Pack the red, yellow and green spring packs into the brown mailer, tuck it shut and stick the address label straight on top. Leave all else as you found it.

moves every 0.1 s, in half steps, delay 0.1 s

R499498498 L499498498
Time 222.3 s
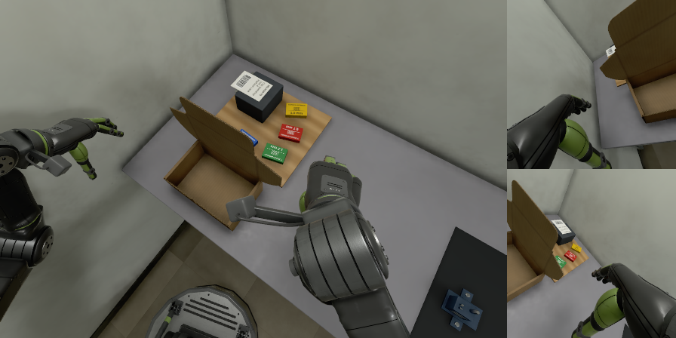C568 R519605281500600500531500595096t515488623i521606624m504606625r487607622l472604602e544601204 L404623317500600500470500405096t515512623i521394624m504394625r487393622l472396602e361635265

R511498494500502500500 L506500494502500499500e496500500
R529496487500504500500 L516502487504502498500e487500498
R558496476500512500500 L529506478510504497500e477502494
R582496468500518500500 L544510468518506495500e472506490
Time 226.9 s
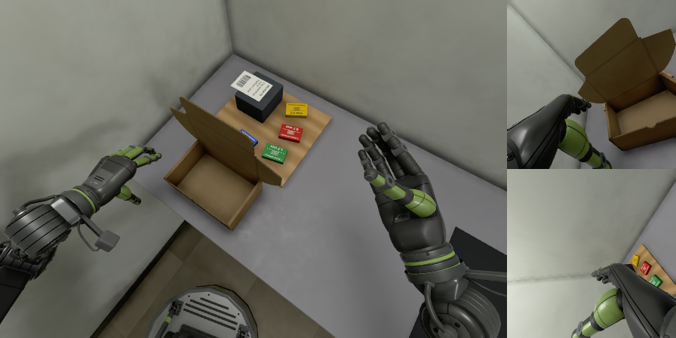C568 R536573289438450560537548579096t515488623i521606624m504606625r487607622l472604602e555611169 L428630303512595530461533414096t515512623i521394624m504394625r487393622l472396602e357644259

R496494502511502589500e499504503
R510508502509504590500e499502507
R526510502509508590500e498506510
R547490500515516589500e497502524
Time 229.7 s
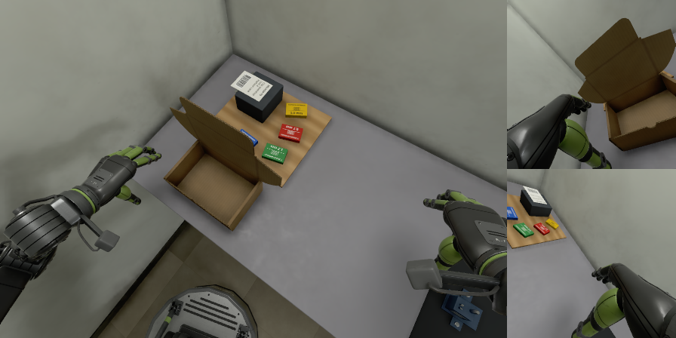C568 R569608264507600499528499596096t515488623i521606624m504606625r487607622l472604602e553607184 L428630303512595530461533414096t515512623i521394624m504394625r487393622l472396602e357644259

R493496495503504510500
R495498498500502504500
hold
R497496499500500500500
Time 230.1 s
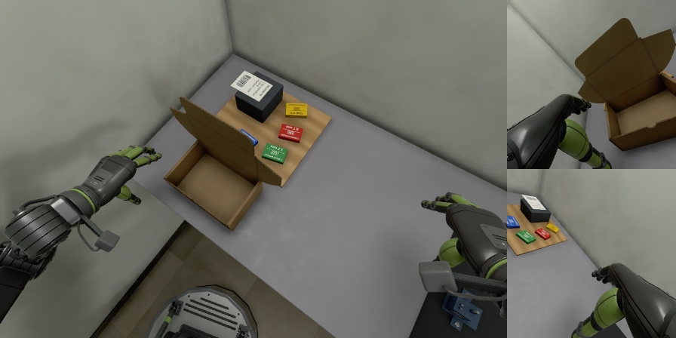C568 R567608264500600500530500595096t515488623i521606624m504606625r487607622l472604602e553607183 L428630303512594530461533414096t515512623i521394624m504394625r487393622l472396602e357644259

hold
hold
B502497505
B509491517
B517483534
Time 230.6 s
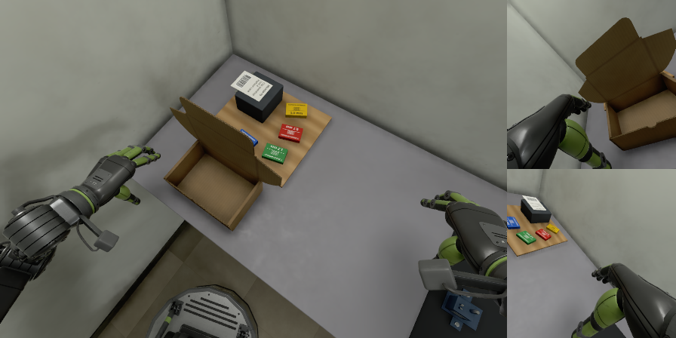C568 R567607265500600500529500596096t515488623i521606624m504606625r487607622l472604602e553607184 L428630303512594531462533413096t515512623i521394624m504394625r487393622l472396602e357644259

B526475550
B532469561
B535467567
B535467568
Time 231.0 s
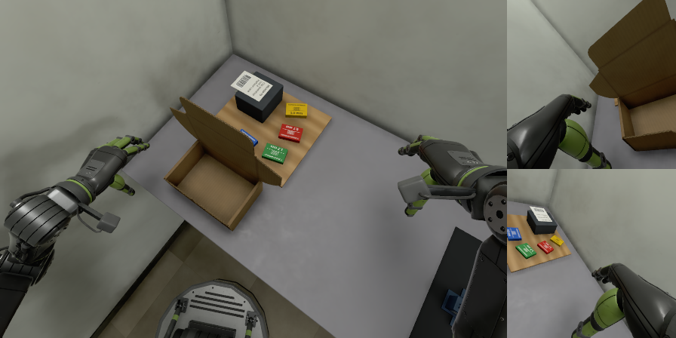C568 R564608295500600500514500599096t515488623i521606624m504606625r487607622l472604602e562607208 L421630310507594532476533409096t515512623i521394624m504394625r487393622l472396602e358644256

B534468565
B529472556
B522479543
B513487527
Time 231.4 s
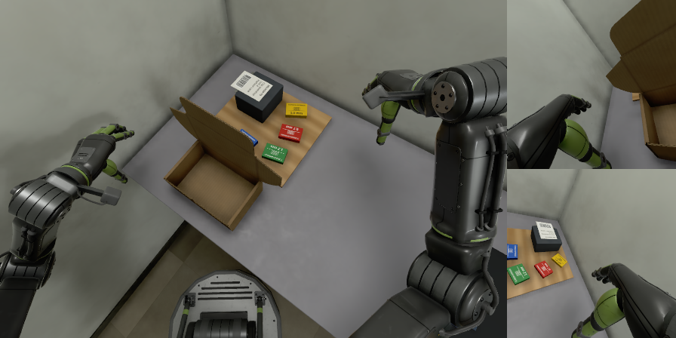C568 R556608329500600499496500600096t515488623i521606624m504606625r487607622l472604602e569607245 L412630318501595532493532406096t515512623i521394624m504394625r487393622l472396602e359644252

B505495511
hold
hold
hold
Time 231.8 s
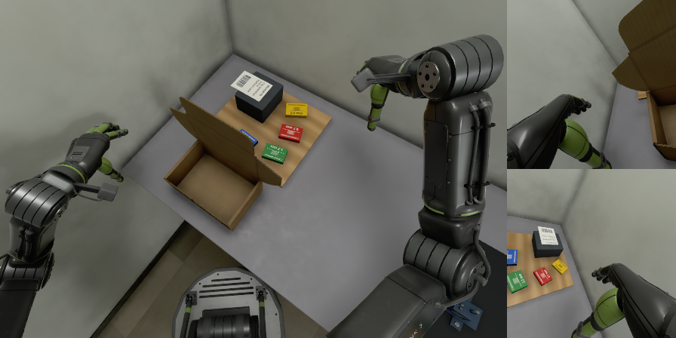C568 R553608334500600500493500600096t515488623i521606624m504606625r487607622l472604602e570607254 L409630318500594533496533406096t515512623i521394624m504394625r487393622l472396602e359644251

hold
hold
hold
hold
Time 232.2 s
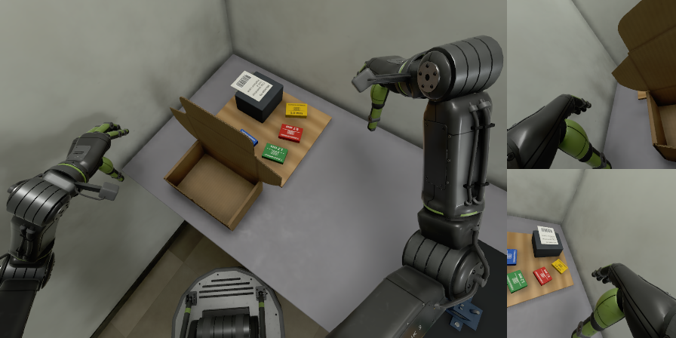C568 R553608334500600500493500600096t515488623i521606624m504606625r487607622l472604602e569607254 L410630319500595533496532406096t515512623i521394624m504394625r487393622l472396602e360644252

hold
hold
R485516506500502500500t500506501i500494501m500493500r500493500l500495503
R472536515500506500500t500512501i500488501m500488500r500488500l500491505
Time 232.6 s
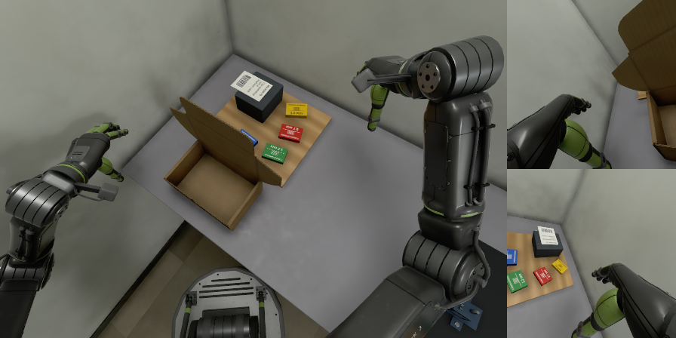C568 R553608334500600500493500600096t515488623i521606624m504606625r487607622l472604602e569607254 L410630318500594533496533406096t515512623i521394624m504394625r487393622l472396602e360644252

R453560527500514500500t500513501i500486501m500488500r500488500l501491504
R441578534500520500500t500512500i500489500m500488500r500488500l501490504
R434590537502524499500t500510501i500496500m500497500r500494500l500495502
R432594538502526499500t500504500i500498500m500496500r500497500l500497501
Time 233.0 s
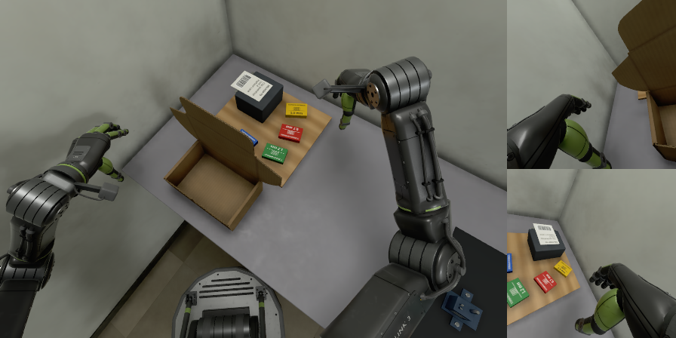C568 R544620339500600500502500600073t515503624i521590626m504592625r488592622l473593608e567613256 L410630318500595533496533406096t515512623i521394624m504394625r487393622l472396602e360644252

R431596536500526500500t500512500i500495500m500497500r500499500
R431594536500524500500t501524497i500487499m500493499
R435592535502522499500t500504500i500497500m500497500r500499500
R438588533502518499500t500488500i500505500m500501500
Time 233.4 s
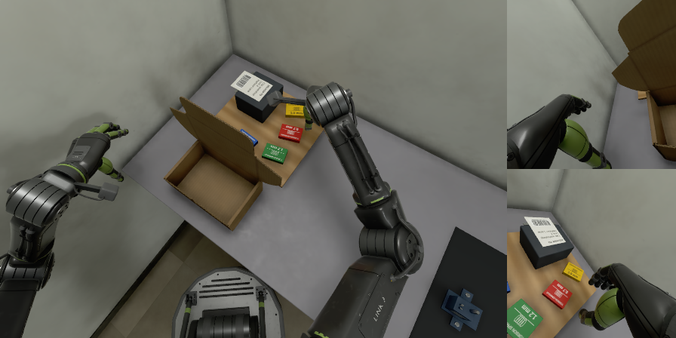C568 R528644349500600500523500597045t516523624i521580625m504585625r488589622l472590609e558623261 L410630318500595533496533406096t515512623i521394624m504394625r487393622l472396602e360644252

R450570526500512500500
R465548516500506500500
R483522507
hold
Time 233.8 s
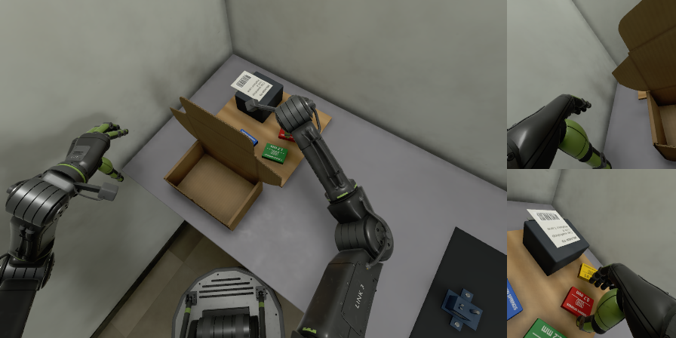C568 R519658354500600500531500595065t515507624i521587625m504587625r488588622l472590609e549630266 L410630318500595533496533406096t515512623i521394624m504394625r487393622l472396602e360644252

hold
hold
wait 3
R500498500
hold
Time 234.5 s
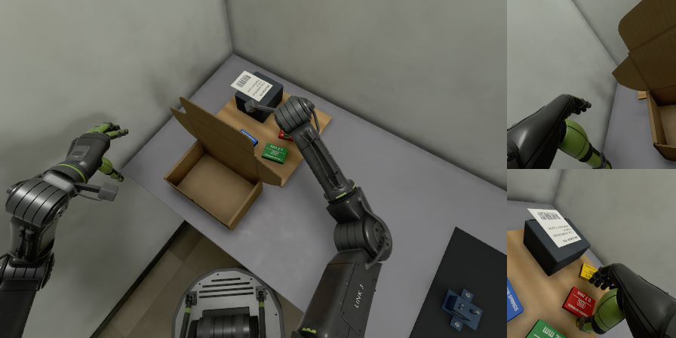C568 R519658354500600500530500595065t515507624i521587625m504587625r488588622l472590609e548630266 L410630318500595533496533406096t515512623i521394624m504394625r487393622l472396602e360644252

hold
R499496498
hold
R501506497
R502526495500502500500
R502540495e504512491
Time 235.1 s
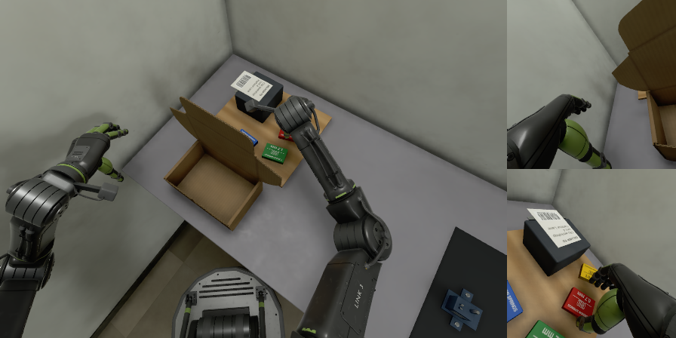C568 R519659354500600500530500595065t515507624i521587625m504587625r488588622l472590609e548630266 L410630318500595533496533406096t515512623i521394624m504394625r487393622l472396602e360644252

R501542497
R500532500t500505500i500495500m500495500r500495500l500493501
R499522498
R498510496t500505500i500495500m500495500r500495500l500494500
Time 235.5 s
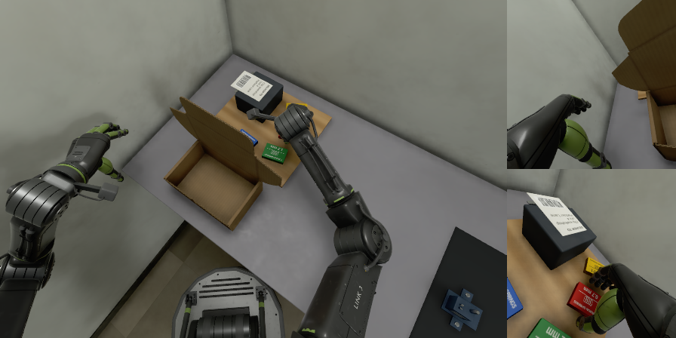C568 R519667354500600500531500595063t515508624i521586625m504586625r488587622l473588609e549633264 L410630318500595533496533406096t515512623i521394624m504394625r487393622l472396602e360644252

Rt500504500i500495500m500495500r500495500l500496500
Rt500504500i500495500m500495500r500495500l500496500
Rt500504500i500495500m500495500r500495500l500495500
Rt500504500i500495500m500495500r500495500l500496500
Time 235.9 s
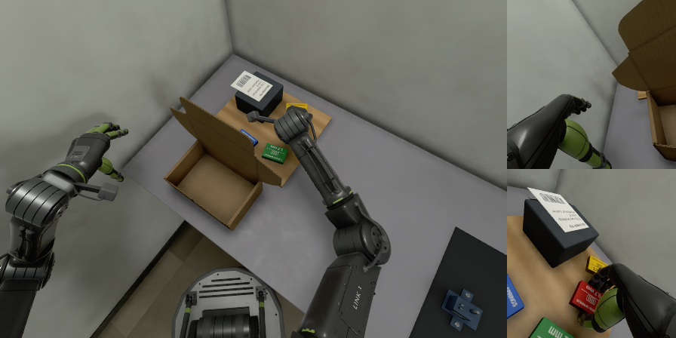C568 R519669354500600500531500595050t515514624i521579625m504579625r488580622l472580609e549634264 L410630318500595533496533406096t515512623i521394624m504394625r487393622l472396602e360644252

Rt500504500i500495500m500495500r500495500l500496500
Rt500501500i500499500m500501500r500494500l500496500
Rt500508499i500497499m500500499r500496500
Rt500515498i500494499m500498499r500498500
